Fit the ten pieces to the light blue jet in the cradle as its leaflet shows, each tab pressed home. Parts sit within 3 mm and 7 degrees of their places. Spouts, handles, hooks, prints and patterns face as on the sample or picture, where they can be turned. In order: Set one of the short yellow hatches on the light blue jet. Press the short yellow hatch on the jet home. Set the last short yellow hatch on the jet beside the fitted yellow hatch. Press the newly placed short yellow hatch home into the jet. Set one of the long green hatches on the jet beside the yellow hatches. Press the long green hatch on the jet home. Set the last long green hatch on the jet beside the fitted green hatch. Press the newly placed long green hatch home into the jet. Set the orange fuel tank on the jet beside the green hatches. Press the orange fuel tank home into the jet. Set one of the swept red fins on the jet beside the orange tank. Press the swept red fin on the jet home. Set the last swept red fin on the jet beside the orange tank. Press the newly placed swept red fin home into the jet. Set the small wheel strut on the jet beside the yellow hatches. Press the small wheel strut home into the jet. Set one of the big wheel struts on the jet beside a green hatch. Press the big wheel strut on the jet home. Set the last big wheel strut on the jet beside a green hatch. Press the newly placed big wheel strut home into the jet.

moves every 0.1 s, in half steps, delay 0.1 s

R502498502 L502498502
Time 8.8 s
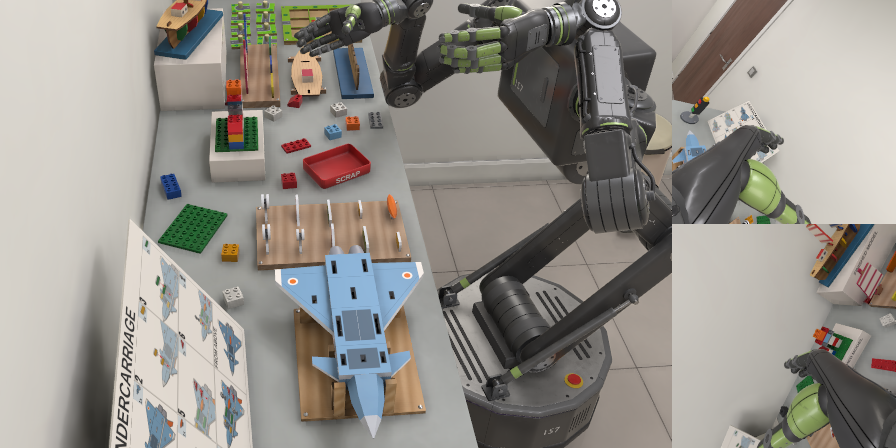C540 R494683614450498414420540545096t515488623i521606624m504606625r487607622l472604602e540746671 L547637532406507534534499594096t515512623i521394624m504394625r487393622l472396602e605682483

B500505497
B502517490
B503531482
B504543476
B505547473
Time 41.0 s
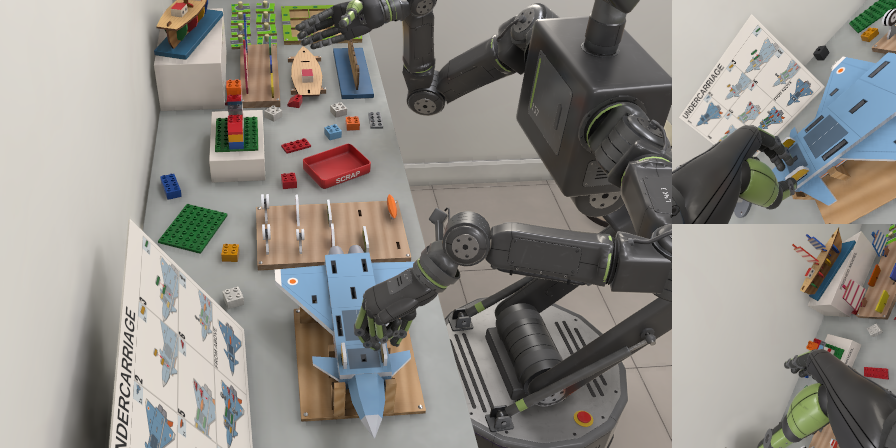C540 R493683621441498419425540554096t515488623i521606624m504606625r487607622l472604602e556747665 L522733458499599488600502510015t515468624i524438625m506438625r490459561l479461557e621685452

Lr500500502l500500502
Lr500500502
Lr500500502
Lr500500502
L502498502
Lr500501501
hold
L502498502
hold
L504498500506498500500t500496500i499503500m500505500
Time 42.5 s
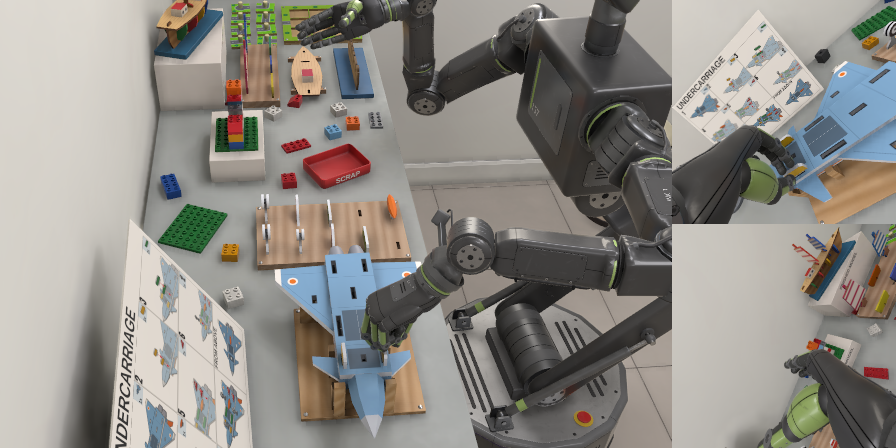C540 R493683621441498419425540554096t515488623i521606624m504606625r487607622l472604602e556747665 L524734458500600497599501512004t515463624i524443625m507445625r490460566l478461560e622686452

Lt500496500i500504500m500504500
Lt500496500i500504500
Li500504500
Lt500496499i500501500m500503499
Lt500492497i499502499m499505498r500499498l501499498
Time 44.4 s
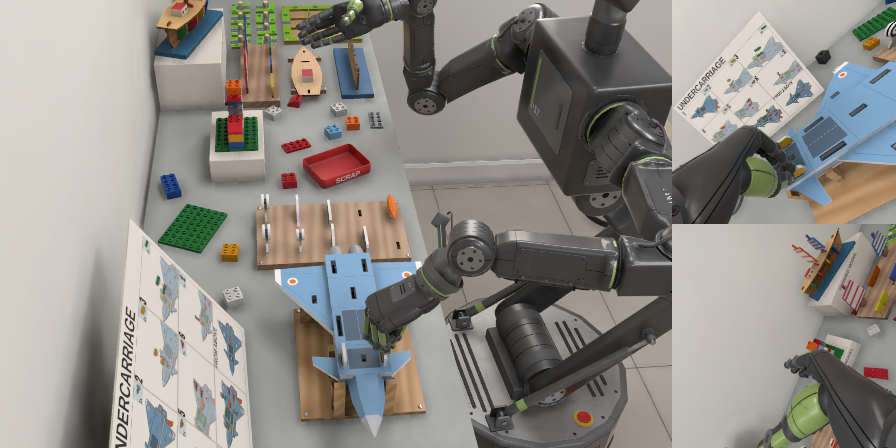C540 R494683621441497419425540553096t515488623i521606624m504606625r487607622l472604602e556747665 L523734458497600497599503512000t515459625i522450624m506450625r490459561l479460555e622687452

R498500498 L508536500
L508522500
L508508502
L506506502
hold
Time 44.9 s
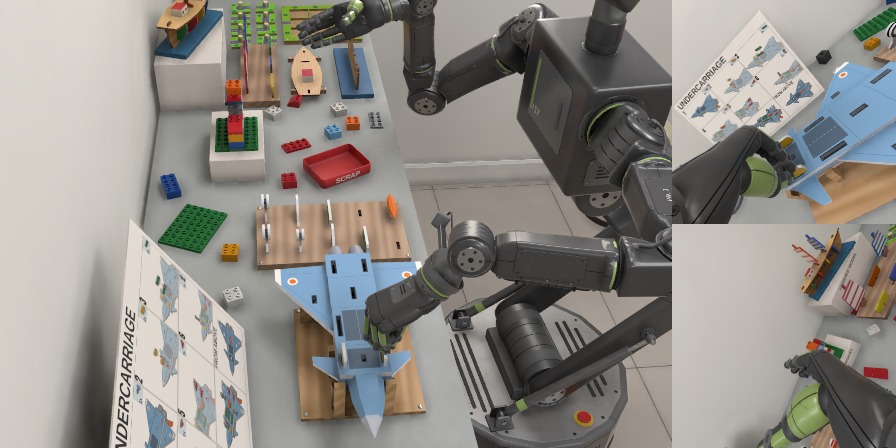C540 R493683621441498419425540554096t515488623i521606624m504606625r487607622l472604602e556747665 L523734458499600497599502512000t515458625i523449624m506450625r490459561l479460555e622687452

hold
L502486504
L500466510500500500500t500499499i500497500m500498499r500500501l500501501
L496460536t500507500i501492501m500491500r500500502l500500502
L496470568498500504500t500512500i500489501m500487500l500500503
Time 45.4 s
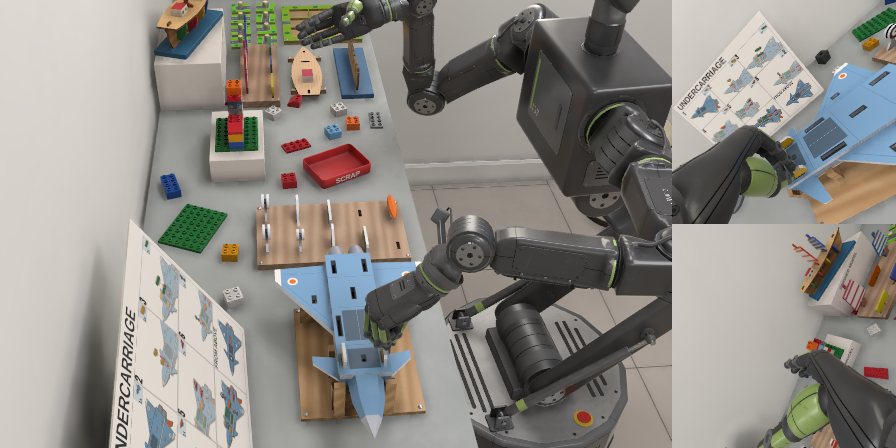C540 R493683620441498419425540554096t515488623i521606624m504606625r487607622l472604602e556747665 L523730459499600497599501513000t515458624i524447625m506448625r490459561l479460555e622686452

L495486592494500506500t500512500r500500502e482480504
L495498604490500508500i500495500r500500502l500500502
L495504610488500510500m500498500
L497510612488500510500r500500502l500501501
L495510610486500510500
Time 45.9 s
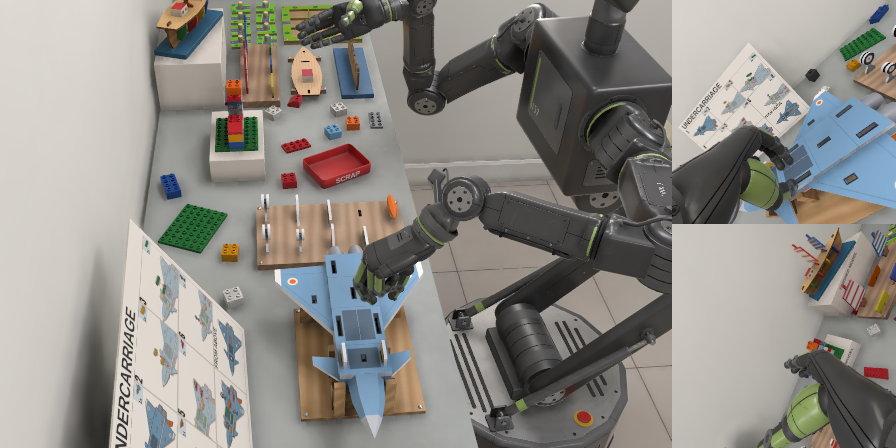C540 R493683621441498419426540554096t515488623i521606624m504606625r487607622l472604602e556747665 L521729484493599489599509512020t515470624i524436626m506436625r490459564l478460559e613681454

L495510610486500508500r500501501
L493510610486500504500l501500501e404466539
L493510610486500500500
L493510610486500496500
L493512610488500492500
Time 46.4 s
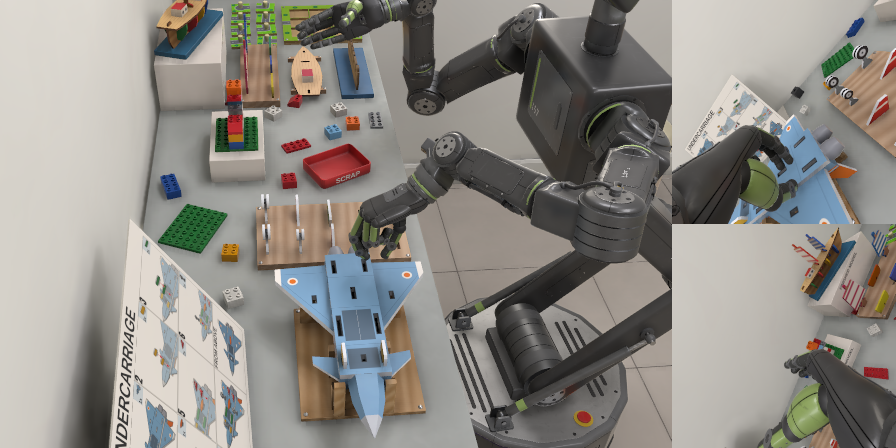C540 R493683621441498419426540554096t515488623i521606624m504606625r487607622l472604602e556747665 L519732513489596476598514511020t515471624i524436626m506436625r490460566l479461560e587673466

L493514608490500488500
L493518606492500488500
L493534598494500488500
L494548588496500488500e429514590
L498560564496500490500
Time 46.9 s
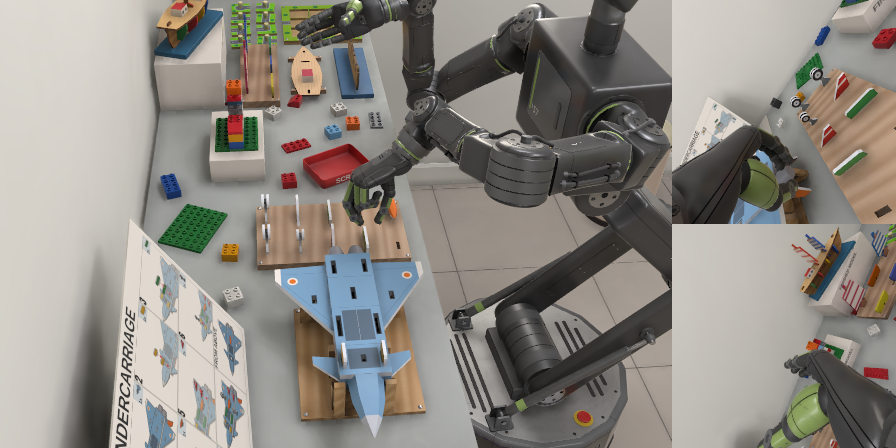C540 R493683621441498419426540554096t515488623i521606624m504606625r487607622l472604602e556747665 L517738538499595468599505510020t515471624i524436626m506436625r490460566l479461560e567672486

L500566542498500494500
L502564520
L502552506500502500500
L502536500
L502524498
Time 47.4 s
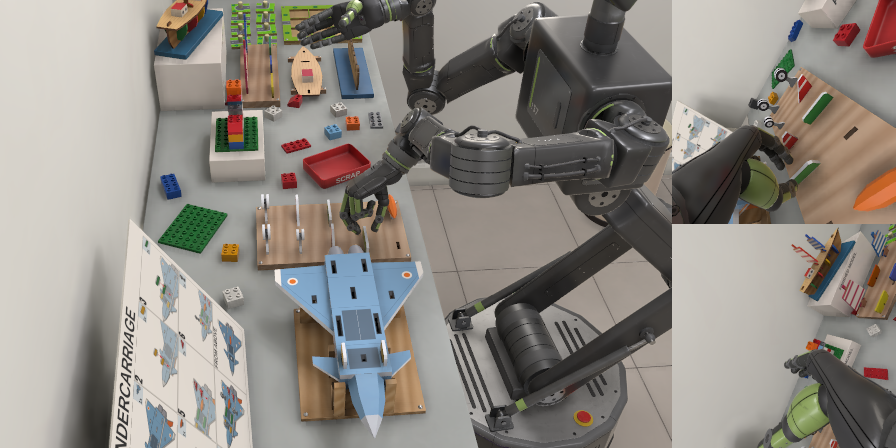C540 R493683621441498419426540554096t515488623i521606624m504606625r487607622l472604602e556747665 L517754548504594466600500510020t515471624i524436626m506436625r490460566l479461560e557680498

hold
L502502498
hold
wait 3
L502498498
L502498496
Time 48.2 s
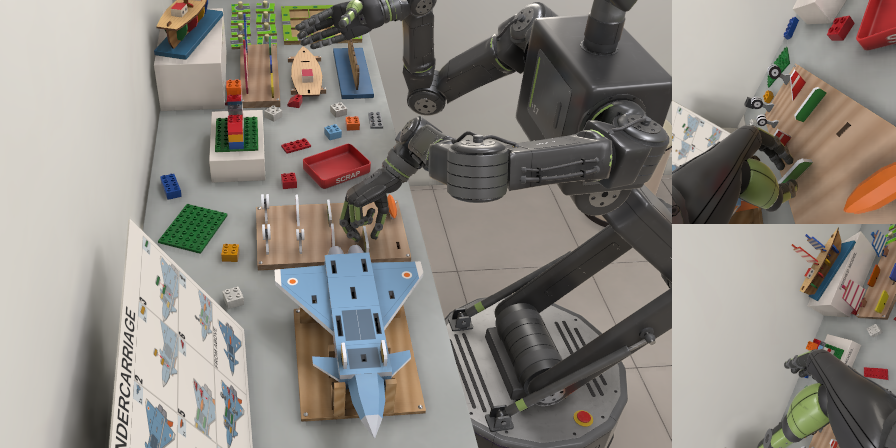C540 R493683621441498419425540553096t515488623i521606624m504606625r487607622l472604602e556747665 L517758548504594466600500510020t515471624i524436626m506436625r490460566l479461560e557682499

hold
hold
hold
L504500502502496502500t500496500i500506500m500505500
L506504506502494502500
Lt500496500i500506500m500505500
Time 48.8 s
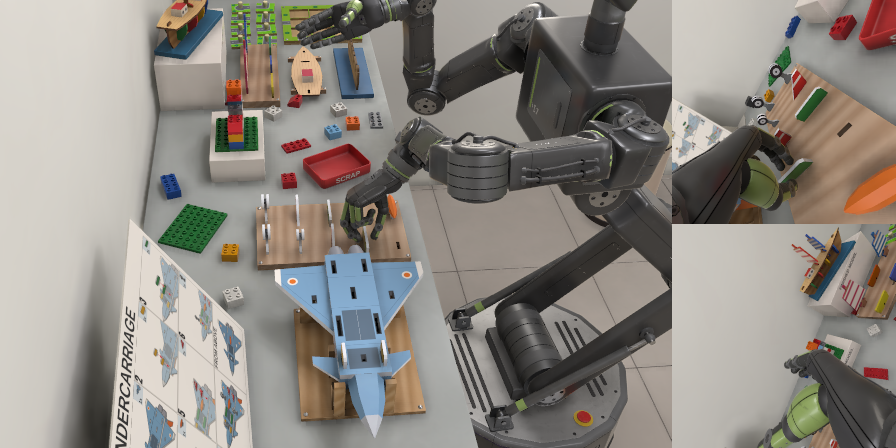C540 R493683621441498419425540553096t515488623i521606624m504606625r487607622l472604602e556747665 L517758548504594467599500512013t515468624i524440626m506440625r490460566l479461560e556682499

Lt500496500i500506500m500505500
Li500506500m500505500
Lt499496500i500507499m500505500
Lt499496500m500505500
Lt500498499i499503499m500501499
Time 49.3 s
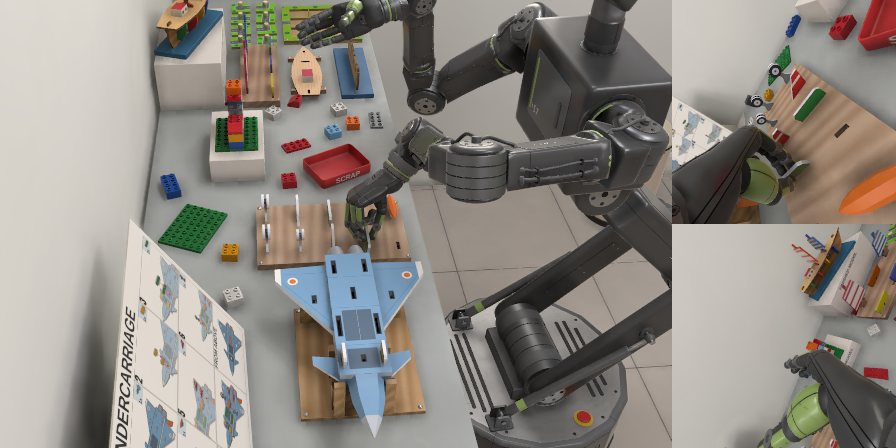C540 R493683621441498419425540553096t515488623i521606624m504606625r487607622l472604602e556747665 L517759549504594467599500512003t515465625i525447626m506446625r490460566l479461560e556683499

L504488500t501493497i498504498m500501498r500500499l500500498
L504472498t501489496i498506498m500503498r500500497
L502448496500500502500l500500497
L500428492i498507497m499504498r500500497
L498414478498500504500m499506497r500500497l501500497
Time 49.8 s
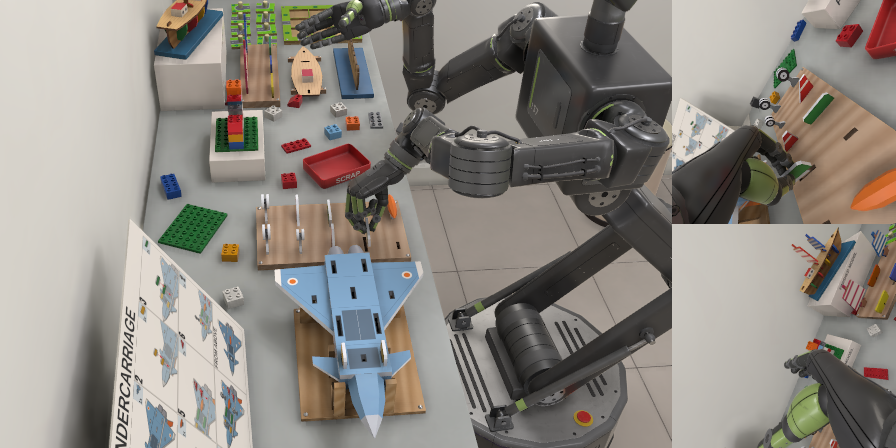C540 R493683621441498419425540553096t515488623i521606624m504606625r487607622l472604602e556747665 L517751548503594467599501512001t515463624i524448626m507446625r491460563l479461557e557679498

L496406462498500508500t502490497i498506498
L492414440498500512500r500500497l501499498
L488430420498500512500m500505498l500500498
L487456404500500510500r499499497l500500498
L485476394500500508500
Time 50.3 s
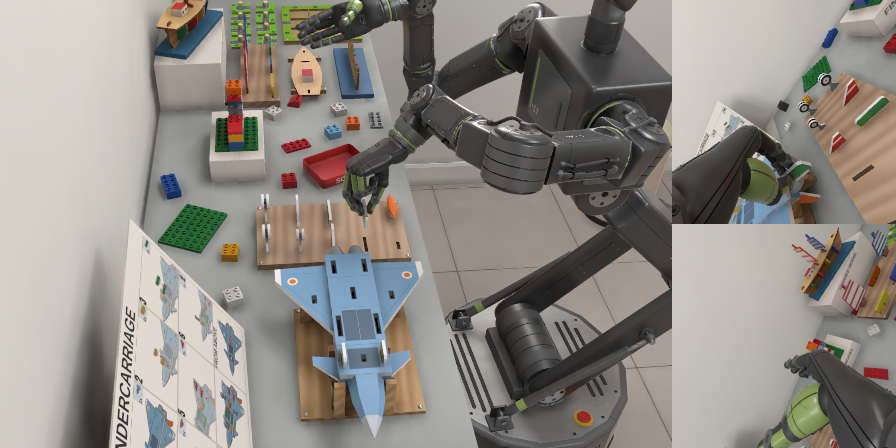C540 R493683621441498419425540553096t515488623i521606624m504606625r487607622l472604602e556747665 L515730534495594465599510512001t515463624i524448626m506446625r491460559l479460554e567668487

L483488390l500499498
L483490390
L483492390500500496500r500499499
L483494390502500494500
L481494392502500492500r500498499l500499499
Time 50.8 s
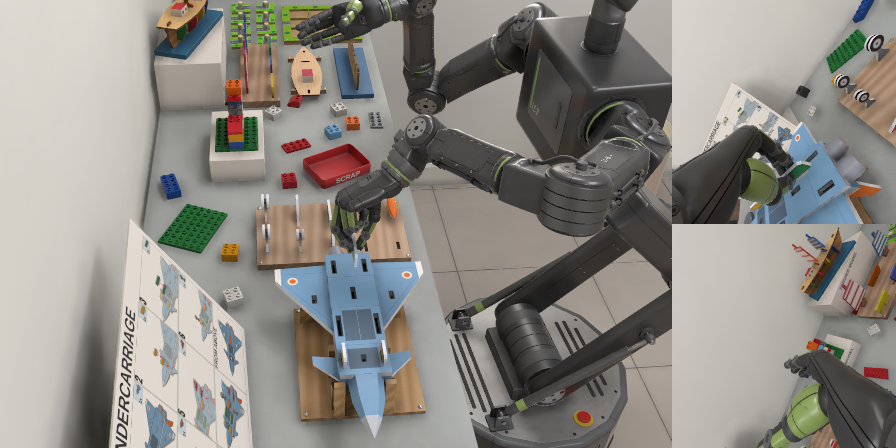C540 R493683621441498419425540553096t515488623i521606624m504606625r487607622l472604602e556747665 L509727501495594466599510512001t515463624i524448626m507446625r490459557l479459552e588672466

L481494394502500490500
L483498402502500490500
L484504414500500494500
L490514432e512510492
L494522452500500498500e506506496
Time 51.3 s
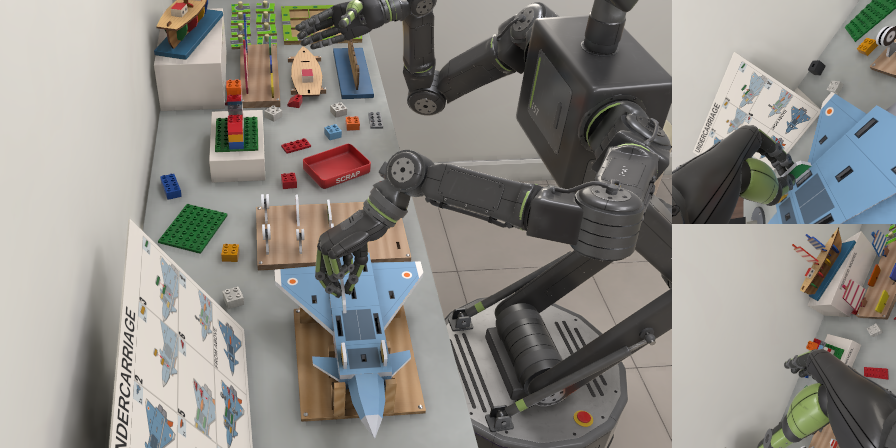C540 R493683621441498419425540554096t515488623i521606624m504606625r487607622l472604602e556747665 L505728478501595468599503512001t515463624i524448626m507446625r490457556l478458551e595675461

L496522476
L500518494
L502510502
hold
hold
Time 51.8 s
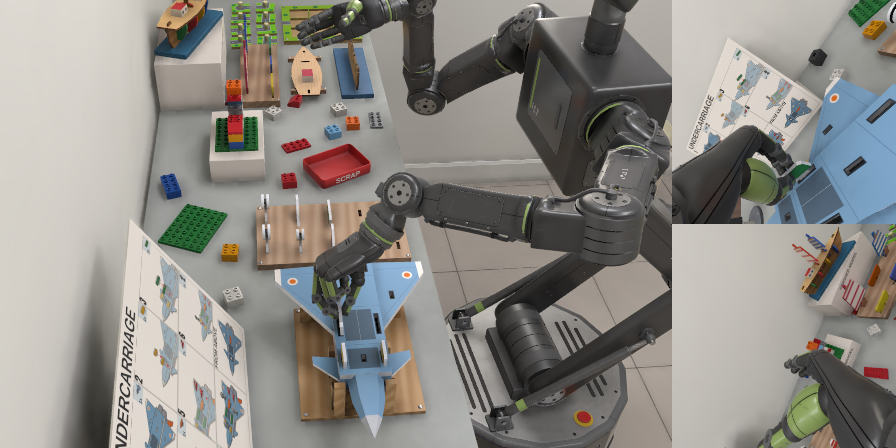C540 R493683621441498419425540554096t515488623i521606624m504606625r487607622l472604602e556747665 L504733474502595468599502512001t515463624i524448626m507446625r490457556l478458551e596677460

hold
hold
hold
L502496504
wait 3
L500502504498498504500
